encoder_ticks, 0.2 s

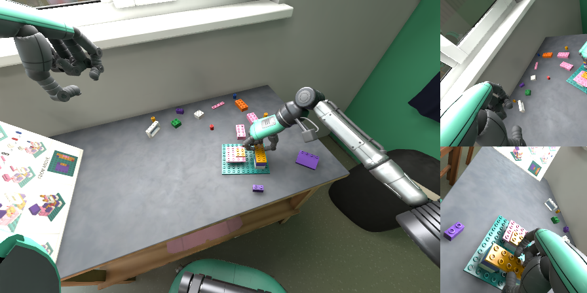R joints 61 21 -50 76 79 -81 -61, 529 -20 42, -1 -1 -100, -16 99 -1, 17, tips 16 24 106, 17 66 107, 7 45 63, -10 43 56, -22 42 51. L joints 138 96 -87 139 91 -91 42, 376 299 351, 0 0 -100, -100 0 0, 19, tips 17 -23 107, 17 -70 108, 7 -44 74, -10 -40 66, -21 -39 59. Torso joints 173. Base. Head 12 40. Camera 171 17 509, 60 16 -79, 20 -98 -4
2738,2285,1480,2915,2949,1131,1351,17,16,24,106,17,66,107,7,45,63,-10,43,56,-22,42,51,3614,3142,1061,3626,3088,1015,2530,19,17,-23,107,17,-70,108,7,-44,74,-10,-40,66,-21,-39,59,173,0,0,2048,2185,2502

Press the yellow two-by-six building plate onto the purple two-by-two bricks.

2735,2279,1476,2898,2946,1134,1344,2,19,44,98,22,44,96,7,45,63,-10,43,56,-21,41,52,3614,3138,1061,3620,3088,1015,2529,19,17,-23,107,17,-71,108,7,-44,74,-10,-40,66,-21,-39,59,172,0,0,2048,2185,2502
